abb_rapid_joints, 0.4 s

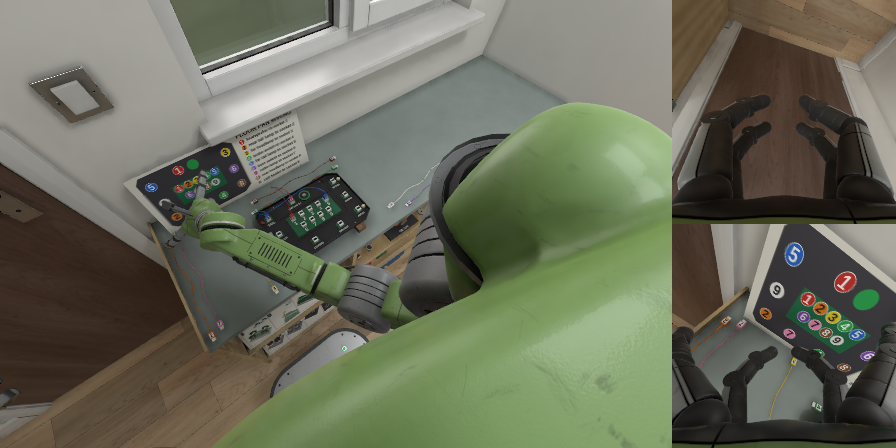R joints -30 -25 70 55 -5 -54 100, 616 39 127, 82 19 -55, 44 -82 38, 126, tips 18 -99 130, 18 103 128, -18 16 146, -18 -16 146. L joints 50 -26 69 78 56 -117 -80, 426 496 147, 48 13 -87, -27 96 -1, 30, tips 18 23 147, 18 -23 146, -18 -23 147, -18 23 147. Torso joints 645. Base. Camera 85 -38 735, 39 -29 -87, -60 -80 0
T_ROB_R: MoveAbsJ [-29.6,-25.2,70.4,55.0,-5.1,-53.6,100.4], vmax, fine, tool0;
T_ROB_R: g_MoveTo 126.1;
T_ROB_R: Set_thumb [18.3,-98.8,130.4];
T_ROB_R: Set_index [18.4,103.4,128.1];
T_ROB_R: Set_middle [-18.4,16.3,146.0];
T_ROB_R: Set_ring [-18.4,-16.1,146.5];
T_ROB_L: MoveAbsJ [49.7,-26.3,68.7,78.2,55.6,-116.8,-79.7], vmax, fine, tool0;
T_ROB_L: g_MoveTo 29.7;
T_ROB_L: Set_thumb [18.4,22.8,146.8];
T_ROB_L: Set_index [18.4,-22.8,146.5];
T_ROB_L: Set_middle [-18.4,-23.0,146.8];
T_ROB_L: Set_ring [-18.4,22.9,146.6];
Set_torso [645.4];
Set_base [0.0,0.0,0.0];

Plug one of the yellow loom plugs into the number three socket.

T_ROB_R: MoveAbsJ [-27.7,-22.8,62.1,55.2,-18.2,-47.6,131.0], vmax, fine, tool0;
T_ROB_R: Set_thumb [18.3,-98.3,130.6];
T_ROB_R: Set_index [18.4,103.3,128.1];
T_ROB_R: Set_middle [-18.4,16.2,146.1];
T_ROB_R: Set_ring [-18.4,-16.0,146.5];
T_ROB_L: Set_thumb [18.4,22.9,146.8];
T_ROB_L: Set_index [18.4,-22.6,146.5];
T_ROB_L: Set_middle [-18.4,-23.1,146.8];
T_ROB_L: Set_ring [-18.4,23.0,146.5];
Set_base [0.0,-0.1,0.0];
